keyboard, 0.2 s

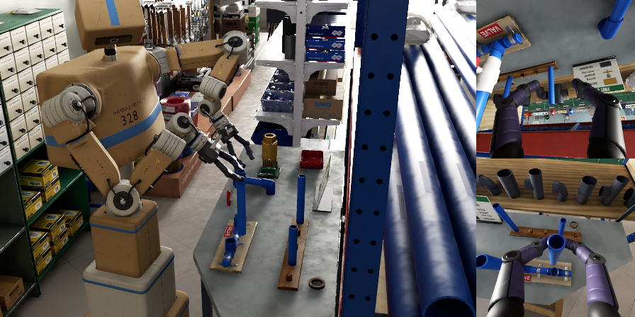R 0 740 1525, 76 64 -9, -13 1 -99, 18, tips 0 -17 145, 0 18 146. L 21 835 1842, 55 79 -25, 45 -3 89, 52, tips 0 35 146, 0 -34 146. Base. Camera 1899, 0 41 91, 100 1 0

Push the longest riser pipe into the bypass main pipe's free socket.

R> a24 f8 x15
